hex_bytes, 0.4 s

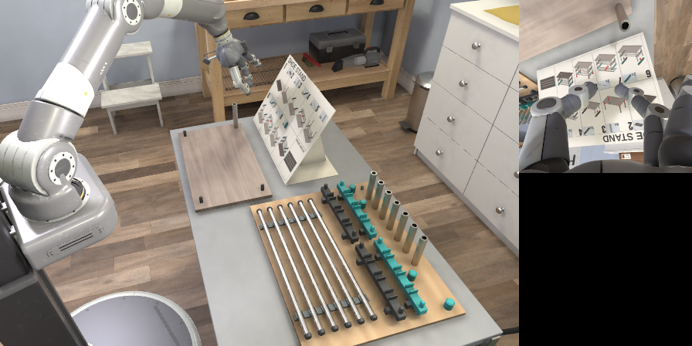R -52 680 1289, 40 92 -1, 13 -4 99, 28, tips 0 -26 175, 30 121 161, 0 25 178, -30 121 161. Base. Camera 900, -1 64 76, 100 1 0

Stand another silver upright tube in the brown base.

39762C6E38647C9891D0B8008008008007F980A8008008008007F980A800800800
